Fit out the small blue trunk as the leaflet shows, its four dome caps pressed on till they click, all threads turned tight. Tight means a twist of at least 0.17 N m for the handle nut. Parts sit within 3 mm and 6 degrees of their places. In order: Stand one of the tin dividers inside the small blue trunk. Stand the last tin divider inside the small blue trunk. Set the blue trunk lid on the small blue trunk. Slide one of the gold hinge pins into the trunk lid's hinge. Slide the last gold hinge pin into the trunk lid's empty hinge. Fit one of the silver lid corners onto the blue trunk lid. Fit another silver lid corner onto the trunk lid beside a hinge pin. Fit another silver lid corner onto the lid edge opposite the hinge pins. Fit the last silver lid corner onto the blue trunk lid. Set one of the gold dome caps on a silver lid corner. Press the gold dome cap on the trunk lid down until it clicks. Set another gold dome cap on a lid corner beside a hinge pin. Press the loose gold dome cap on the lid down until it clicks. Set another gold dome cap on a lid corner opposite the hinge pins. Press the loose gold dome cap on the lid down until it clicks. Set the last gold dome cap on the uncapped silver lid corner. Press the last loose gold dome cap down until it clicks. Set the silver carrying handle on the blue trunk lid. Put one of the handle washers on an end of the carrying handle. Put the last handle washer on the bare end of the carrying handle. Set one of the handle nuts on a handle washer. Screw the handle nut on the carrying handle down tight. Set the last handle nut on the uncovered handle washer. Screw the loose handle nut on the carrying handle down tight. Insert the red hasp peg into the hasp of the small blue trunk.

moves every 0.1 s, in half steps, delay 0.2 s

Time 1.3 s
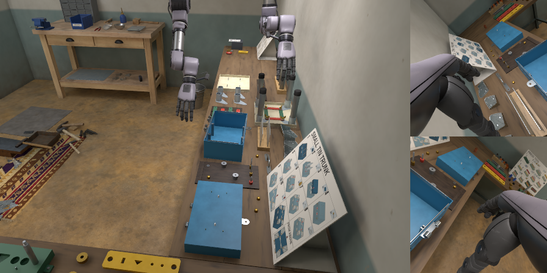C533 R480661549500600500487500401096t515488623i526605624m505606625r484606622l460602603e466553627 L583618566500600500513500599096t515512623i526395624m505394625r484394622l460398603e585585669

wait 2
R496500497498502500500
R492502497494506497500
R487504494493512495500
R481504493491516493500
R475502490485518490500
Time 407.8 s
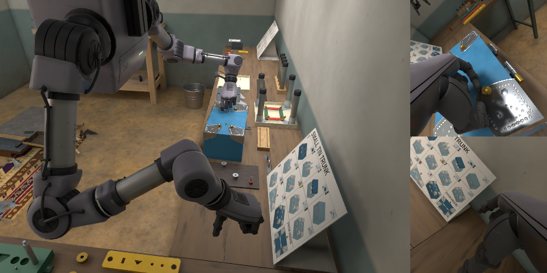C533 R518638365503600500598497522071t515488623i526604625m505544574r489540566l473537559e417619360 L523670577500600500519500598011t516472608i522435610m505457574r489460566l473462559e461594574

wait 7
R494506497490504497500t500507502i500497501 L500488500
R487512492477508493500t500510502i499494501 L502476500
R481520491466512490500t500512501i499491500 L503458504
R476524483458514490500t500511500i499490500 L506448497500494500500
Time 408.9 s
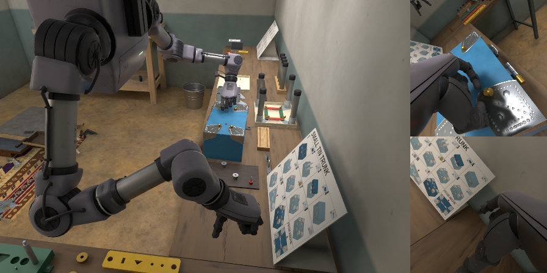C533 R517639363506600492598496519064t515493625i525600626m505544574r489540566l473537559e416622366 L523668577500600501519499598011t516472608i522435610m505457574r489460566l473462559e460593575

R473526481454516488500t500509499i499491499 L520454481498478500500
R471528480452518488500t500509500i499490500 L537466463496460499500
R471526480450516489500t500509500i499490500 L548474451496452499500
R471528480450516489500t500511500i499489500 L554476448498448498500
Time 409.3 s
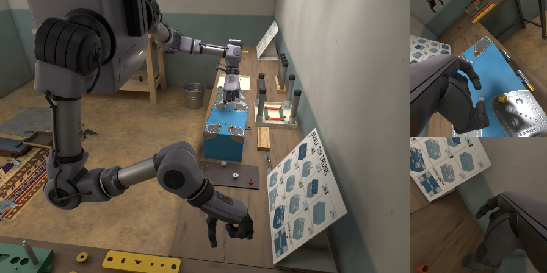C533 R512644358512591461599492509044t515507624i524587626m505544574r489540566l473537559e409626393 L527658573500600500503500600011t516472608i522435610m505457574r489460566l473462559e457585581

R471528480450518489500t500510500i499489500 L555476448498446498500
R473528479450518489500t500509500i499489500 L555478448496444499500
R475530479452516488500t500507500i499489500 L555478448496444499500
R477530483454512488500t500508500i499495500 L554478448497446496500
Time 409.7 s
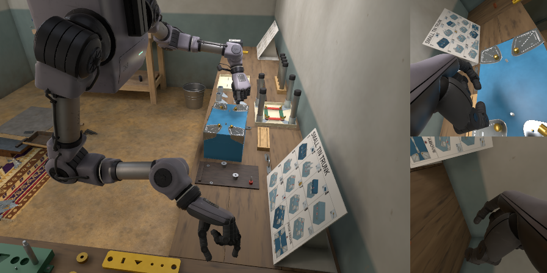C533 R506649352511570430599485500025t515519625i523573626m505544574r489540566l473537559e400623408 L539653562501600499464501593011t516472608i522435610m505457574r489460566l473462559e455583582

R484524486462508489500t500503500i500496500 L554478448497448496500
R488520489473506492500t500504500i500498500 L554478448497448496500
R495510493485504496500t500502499i499496499 L545482460497456496500
R497504496t500508498i499491498m500500498r500501498l500501499 L532486471497468496500
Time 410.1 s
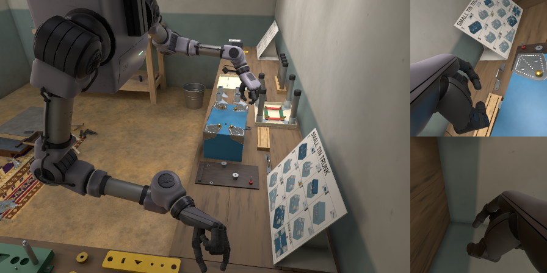C533 R502653349509547412597477497015t515525625i522567626m505544574r489540566l473537559e395621402 L550648551502600498431503572011t516472608i522435610m505457574r489460566l473462559e454590578

Rt500501500i500499500m500500501r500500501l500501500 L518492485500482498500
Rt501504499i500497499m500500499r500501500
Rt500498501i500505501m500500501r500500501l500500501
hold
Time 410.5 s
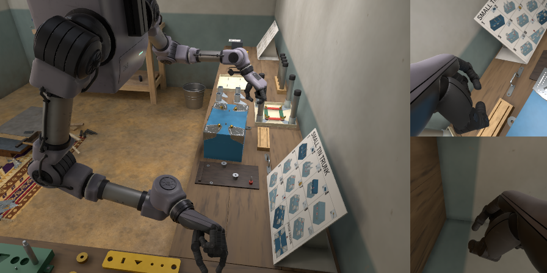C533 R501653348508545411597477497009t515529624i522562625m505543574r489540566l473538559e395621401 L555646546504600497421505561011t516472608i522435610m505457574r489460566l473462559e454596573

L500500500
hold
hold
R500500502
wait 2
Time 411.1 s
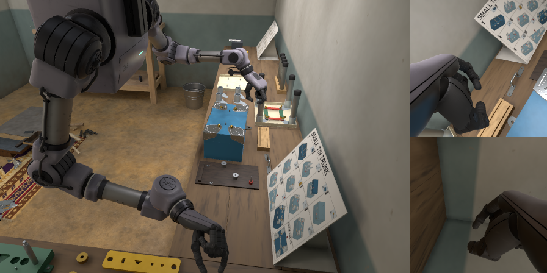C533 R501653348508545411597477497012t515528624i522566626m505543574r489540566l473538560e395621401 L555646546504600497421505561011t516472608i522435610m505457574r489460566l473462559e454596573

hold
B500501500
B500504501
B500509504
B500515506
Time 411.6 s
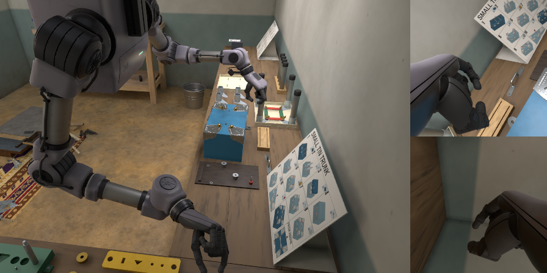C533 R501653349508545411597477498012t515528624i522566626m505543574r489540566l473538560e395621402 L555646547504600497421505561011t516472608i522435610m505457574r489460566l473462559e454596574

B499521509
B499528511
B499533514
B499539516
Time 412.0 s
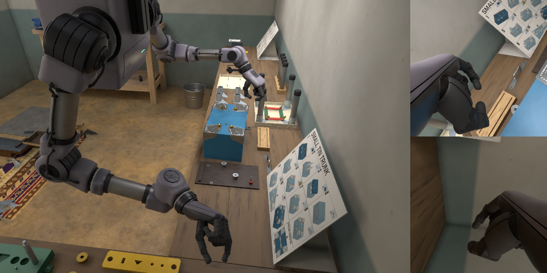C533 R505653359511545412597477500012t515528624i522566626m505543574r489540566l473538560e397621409 L553646559504600497419505559011t516472608i522435610m505457574r489460566l473462559e452596583

B499544518
B498550520
B498554522
B498557524
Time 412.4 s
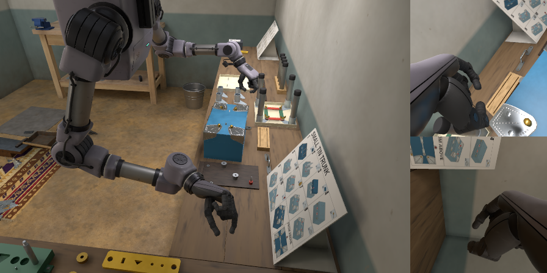C533 R512653383516545412597477505012t515528624i522566626m505543574r489540566l473538560e402621427 L549646585504600497416505554011t516472608i522435610m505457574r489460566l473462559e447596604

B497562526
B497565527
B497567527
B497570529
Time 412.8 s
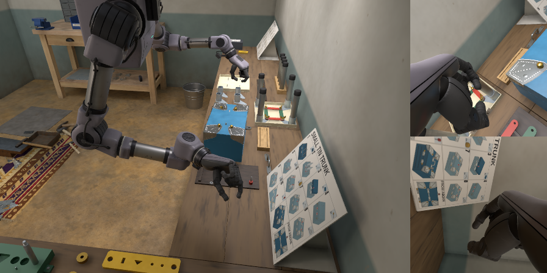C533 R519653416522546414597477513012t515528624i522566626m505543574r489540566l473538560e406621451 L541646620504600498412505548011t516472608i522435610m505457574r489460566l473462559e437596631

B497571530
B497572530
B497573530
B496572530
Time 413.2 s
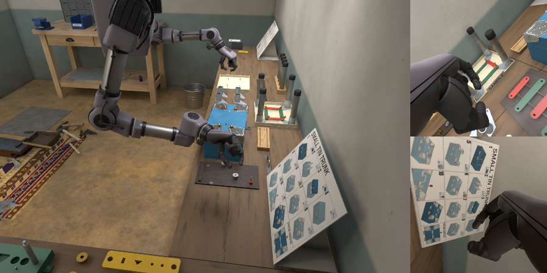C533 R524653455530545416595477521012t515528624i522566626m505543574r489540566l473538560e408621481 L528646661505600498408505539011t516472608i522435610m505457574r489460566l473462559e424596662

B496572530
B497571529
B497570529
B497568528
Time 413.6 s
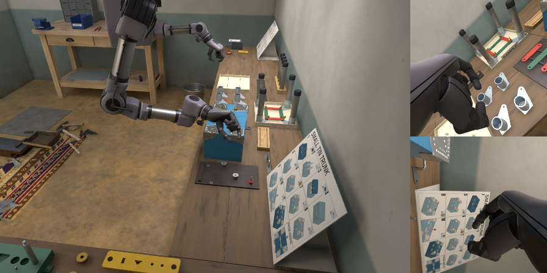C533 R526653496537546419593477530012t515528624i522566626m505543574r489540566l473538560e408621510 L511646700505600499405505531011t516472608i522435610m505457574r489460566l473462559e407596693

B497565527
B498563526
B498560524
B498554522
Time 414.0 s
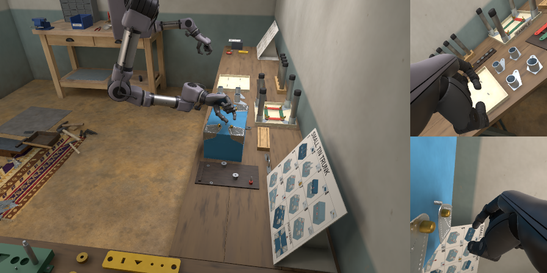C533 R524653533544545422590477537012t515528624i522566626m505543574r489540566l473538560e406621537 L492646735505600499403505523011t516472608i522435610m505457574r489460566l473462559e389596719

B498549520
B498544518
B499539516
B499534515
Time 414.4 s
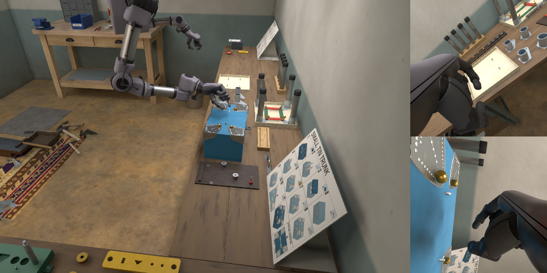C533 R520653561548546425587477543012t515528624i522566626m505543574r489540566l473538560e402621558 L476646761505600499402505517011t516472608i522435610m505457574r489460566l473462559e374596738

B499528512
B499522509
B500517507
B500510504
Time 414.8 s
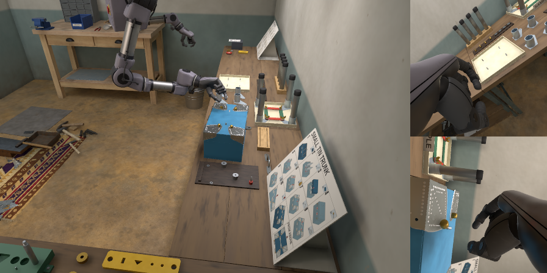C533 R517653577551546427586477546012t515528624i522566626m505543574r489540566l473538560e399621570 L465646776505600500401505513011t516472608i522435610m505457574r489460566l473462559e365596749

hold
hold
hold
hold
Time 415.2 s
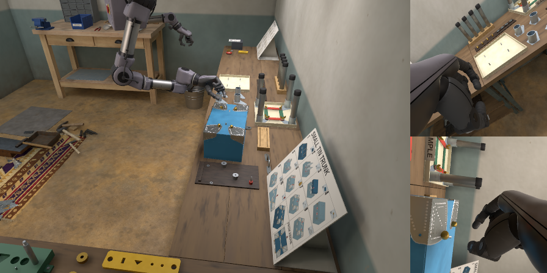C533 R517653580552545428585477547012t515528624i522566626m505543574r489540566l473538560e399621572 L463646778505600500401505513011t516472608i522435610m505457574r489460566l473462559e363596751

hold
R501510498
R502520494
R502532496
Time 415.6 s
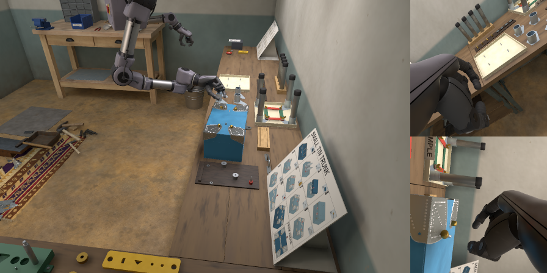C533 R517654580552545428585477547012t515528624i522566626m505543574r489540566l473538560e399621572 L463646778505600500401505513011t516472608i522435610m505457574r489460566l473462559e363596751

R501536498
R500524500
hold
hold
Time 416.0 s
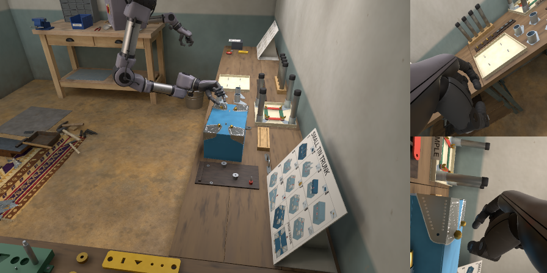C533 R517660579552545428585477547012t515528624i522566626m505543574r489540566l473538560e401622570 L463646778505600500401505513011t516472608i522435610m505457574r489460566l473462559e363596751

R500510496
R501518492
R502516494
R501512498
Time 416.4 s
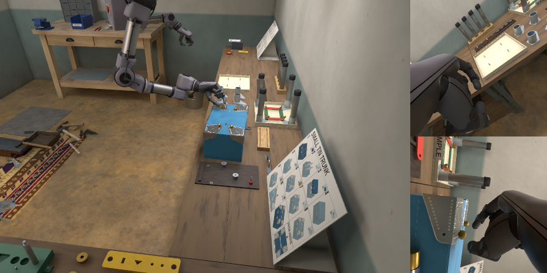C533 R517662578552545428585477547012t515528624i522566626m505543574r489540566l473538560e402622569 L463646778505600500401505513011t516472608i522435610m505457574r489460566l473462559e363596751

R500512500
R500510500
R500510500
R500510500
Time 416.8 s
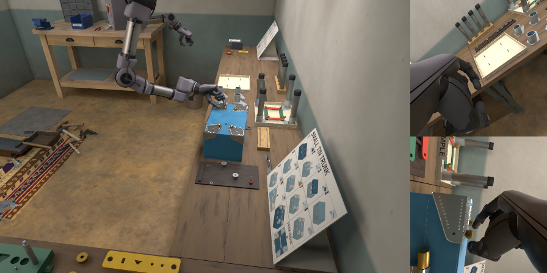C533 R518665578552545428585477547012t515528624i522566626m505543574r489540566l473538560e403622569 L463646778505600500401505513011t516472608i522435610m505457574r489460566l473462559e363596751

R500506500
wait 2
Rt500504500i500497500
Rt500506500i500495500
hold
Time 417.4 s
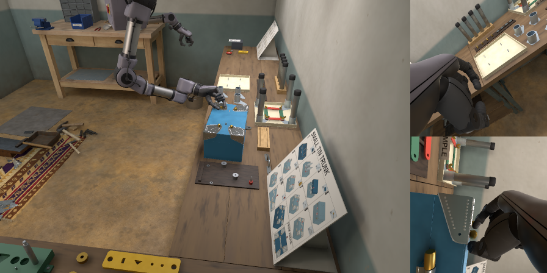C533 R517666578552545428585477547011t515528624i522565626m505543574r489540566l473538560e403622569 L463646778505600500401505513011t516472608i522435610m505457574r489460566l473462559e363596751

Rt500505500i500495500
Rt500504500i500495500
Rt500504500i500495500
Rt501502499i500497499
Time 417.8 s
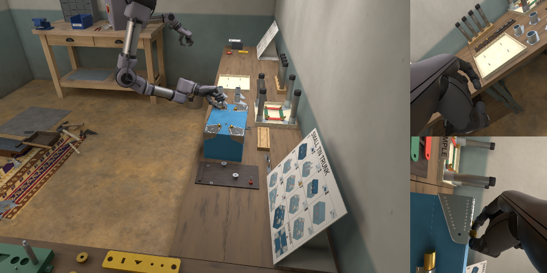C533 R517666578552545428585477547002t515534625i522560626m505543574r489540566l473538560e403622569 L463646778505600500401505513011t516472608i522435610m505457574r489460566l473462559e363596751

Rt501507497i500493497m500500498r500500498l500500498
Rt501509497i499492496m500500497r500500497
Rm500500497l500500497
Rm500500497r500500497
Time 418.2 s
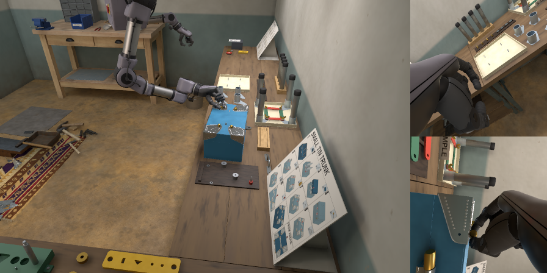C533 R517666578552546428585477547001t515535624i521558625m505544572r489540564l473538558e403622569 L463646778505600500401505513011t516472608i522435610m505457574r489460566l473462559e363596751

Ri499492498m500500497r500500497l500500498
Rt502508498m500500497l500500498
Rm500500497r500500497l500500498
hold
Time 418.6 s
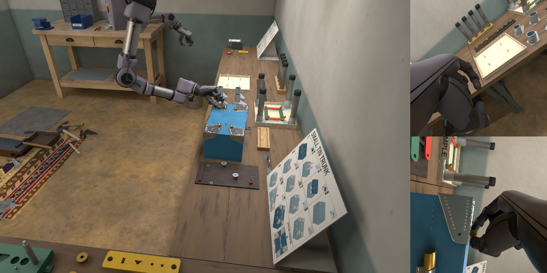C533 R517666578552546428585477547000t514536624i521558626m505544569r489540561l473538556e403622569 L463646778505600500401505513011t516472608i522435610m505457574r489460566l473462559e363596751

R500494500m500500497r500501497l500501498
R500486500
R500474500m500500497l500501498
R500464500m500501498r500501499l500501498
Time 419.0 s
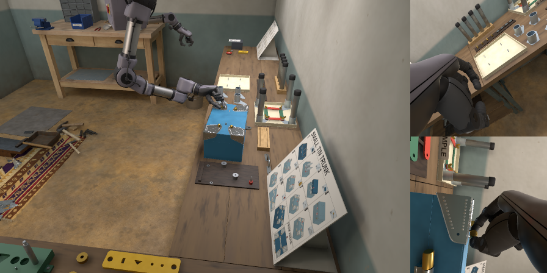C533 R518665578552545428585477547000t514536624i521558626m505544565r488541557l473539553e403622569 L463646778505600500401505513011t516472608i522435610m505457574r489460566l473462559e363596751

R500468500
R500484500
hold
hold
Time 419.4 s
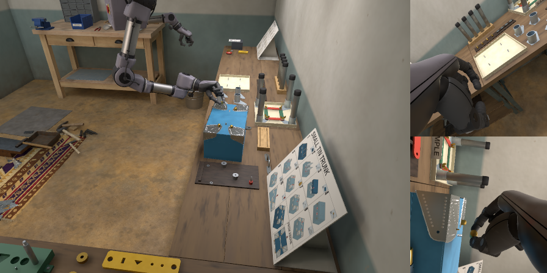C533 R518659578552546428585477547001t514536624i521558626m505545563r488542556l472540551e401622569 L463646778505600500401505513011t516472608i522435610m505457574r489460566l473462559e363596751

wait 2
R502498501511502505500
R503496497524504510500
R506496496535508515500
R508496497542512518500
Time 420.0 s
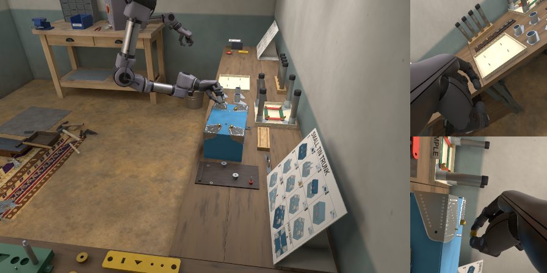C533 R518659578550551430586476545001t514536624i521558626m505545563r488542556l472540551e401622570 L463646778505600500401505513011t516472608i522435610m505457574r489460566l473462559e363596751

R510494498545512521500
R508496497545512521500
R508496497545512521500
R509496495545512521500
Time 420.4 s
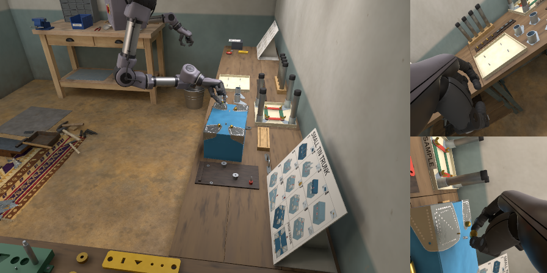C533 R519659578536577447593477530001t514536624i521558626m505545563r488542556l472540551e404623570 L463646778505600500401505513011t516472608i522435610m505457574r489460566l473462559e363596751

R509498495545512521500
R509498495545512521500
R509498495547512522500
R509500495545512521500
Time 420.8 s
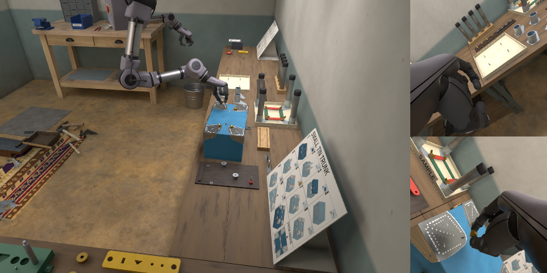C533 R520659578519595475598484515001t514536624i521558626m505545563r488542556l472540551e412622557 L463646778505600500401505513011t516472608i522435610m505457574r489460566l473462559e363596751

R509500493545512521500
R509502493547512522500t503508498i499491497r500501499
R508502490545512521500
R508504492546510519500
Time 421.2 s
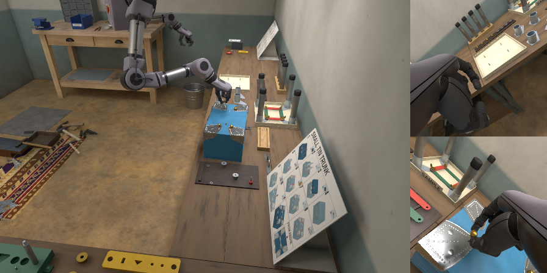C533 R522660578503600508600497502001t514536624i521558626m505545563r488542556l472540551e423612536 L463646778505600500401505513011t516472608i522435610m505457574r489460566l473462559e363596751

R507508494542510518500
R505512493535510515500
R503520497522506509500
R500526500509502504500
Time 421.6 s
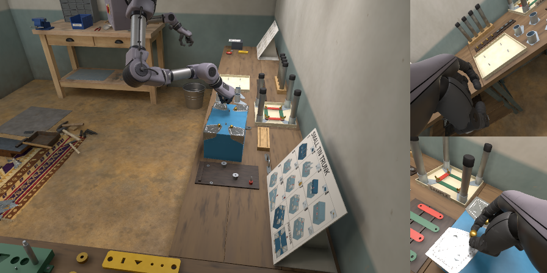C533 R523661578491591539599512496001t515535624i521558626m505545563r488543555l472540551e431599521 L464646778505600500401505513011t516472608i522435610m505457574r489460566l473462559e363596751

R499518502
hold
hold
hold
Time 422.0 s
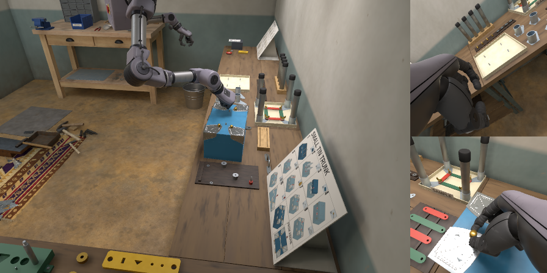C533 R523665578489588546599515495001t515535624i521558626m505545563r488543555l472540551e431601522 L463646778505600500401505513011t516472608i522435610m505457574r489460566l473462559e363596751

R498502490499500497500
R493502480497500497500
R491502475495500496500
R493502480495500496500
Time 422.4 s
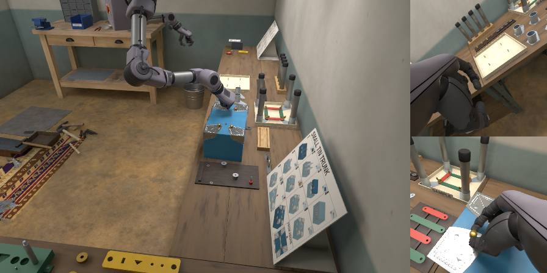C533 R522665577490589545599514495001t515535624i521558626m505545563r488543555l472540551e430599520 L463646778505600500401505513011t516472608i522435610m505457574r489460566l473462559e363596751

R496500490497500497500
R497500497
hold
hold
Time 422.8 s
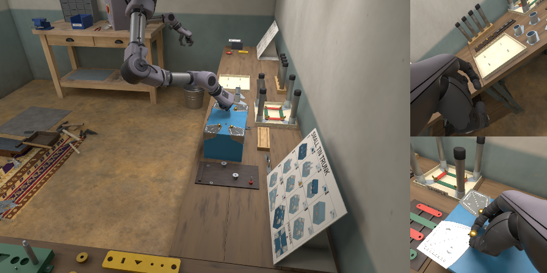C533 R521665573492590543599511494001t515535624i521558626m505545563r488543555l472540551e429596518 L463646778505600500401505513011t516472608i522435610m505457574r489460566l473462559e363596751

R504500506
R506502511
R505504513
R503504508
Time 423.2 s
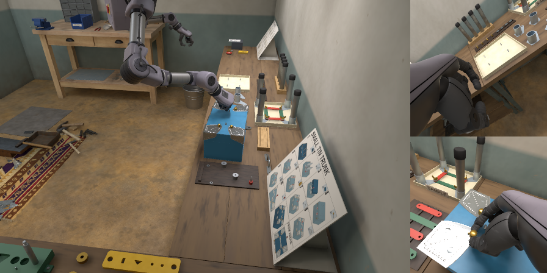C533 R521665574492590543599511494001t515535624i521558626m505545563r488543555l472540551e429598520 L463646778505600500401505513011t516472608i522435610m505457574r489460566l473462559e363596751

R503502503
hold
hold
hold
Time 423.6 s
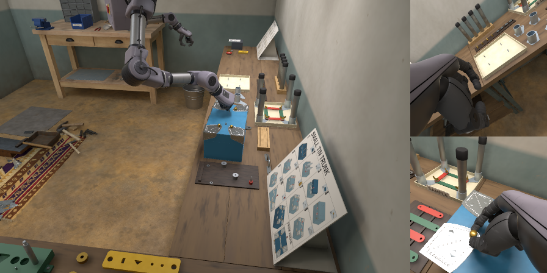C533 R522666575492590543599511494001t515535624i521558626m505545563r488543555l472540551e429600522 L463646778505600500401505513011t516472608i522435610m505457574r489460566l473462559e363596751

hold
hold
R499500497
Rt501508498
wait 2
R499500502
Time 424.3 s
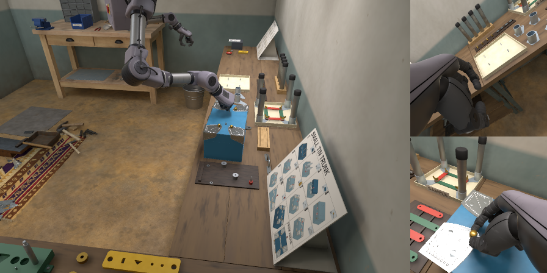C533 R522666575492590543599511494001t515535624i521558626m505545563r488543555l472540551e429600521 L463646778505600500401505513011t516472608i522435610m505457574r489460566l473462559e363596751

R498502504
hold
hold
hold
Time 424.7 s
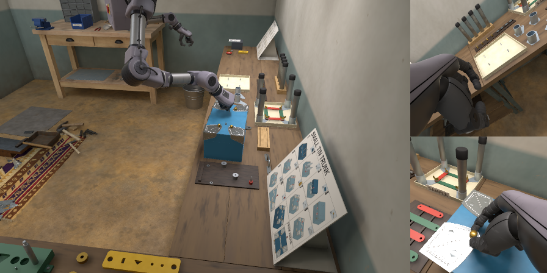C533 R522666575492590543599511494001t515535625i521558626m505545563r488543555l472540551e428601522 L463646778505600500401505513011t516472608i522435610m505457574r489460566l473462559e363596751

hold
R503500499
R503502499
R501504498
R500504500
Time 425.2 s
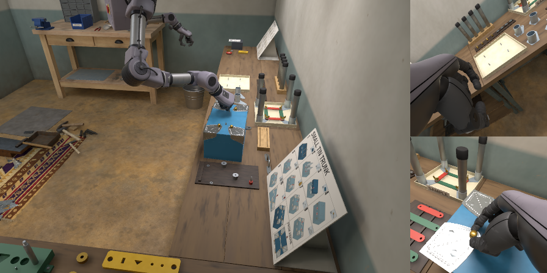C533 R522666575492590543599511495001t515535625i521558626m505545563r488543555l472540551e429601522 L463646778505600500401505513011t516472608i522435610m505457574r489460566l473462559e363596751

hold
hold
R497504501
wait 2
R496504500
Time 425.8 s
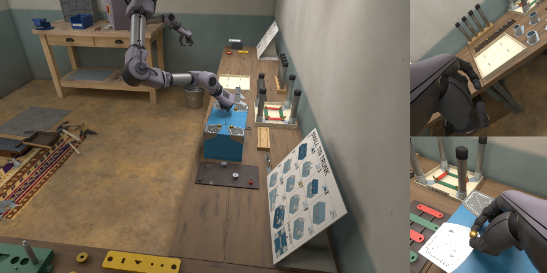C533 R522666575492590543599511495001t515535625i521558626m505545563r488543555l472540551e429601522 L464646778505600500401505513011t516472608i522435610m505457574r489460566l473462559e363596751

hold
R496504500
R494504500
hold
hold
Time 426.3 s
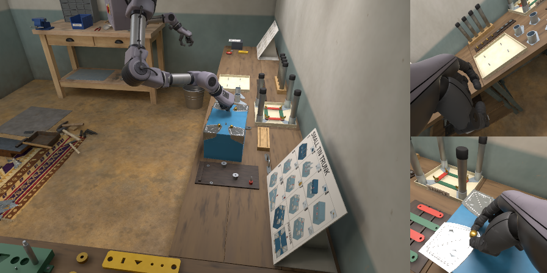C533 R522666575492590543599511495001t515535625i521558626m505545563r488543555l472540551e428601522 L464646778505600500401505513011t516472608i522435610m505457574r489460566l473462559e363596751

hold
R498504499500504500500
R498504499500510500500
R496504498500514500500
R498504499499514502500
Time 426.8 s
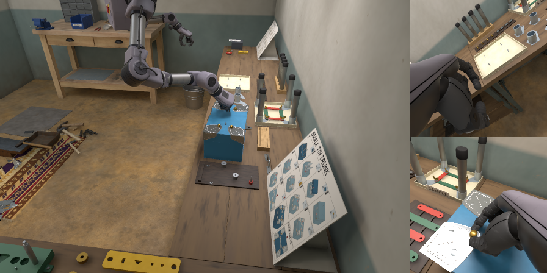C533 R522666575494590543599511493001t515535625i521558626m505545563r488543555l472540551e427601523 L464646778505600500401505513011t516472608i522435610m505457574r489460566l473462559e363596751

R497504501499512502500
R497504501500512500500
R497504501500514500500
R498504499500514500500
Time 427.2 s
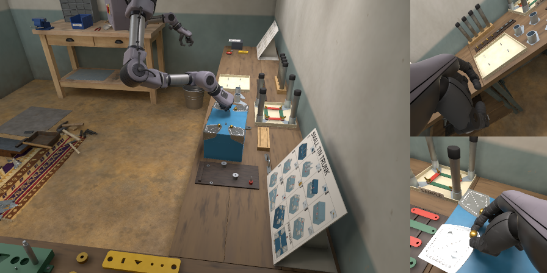C533 R522666575497590544598511483001t515535625i521558626m505545563r488543555l472540551e425603525 L464646778505600500401505513011t516472608i522435610m505457574r489460566l473462559e363596751

R497504501500514500500
R497504501500514500500
R497504501500512500500
R497504501500512500500
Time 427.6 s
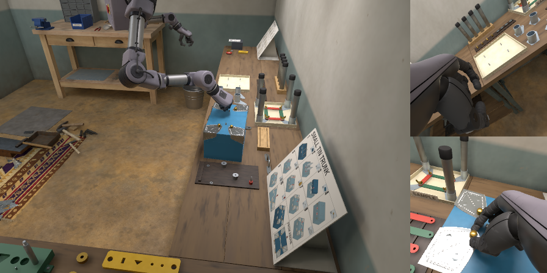C533 R522666575502590544596511473001t515535625i521558626m505545563r488543555l472540551e423606528 L464646778505600500401505513011t516472608i522435610m505457574r489460566l473462559e363596751

R497504501500514500500
R497504503498514499500
R497504503498514499500
R497504501500512500500
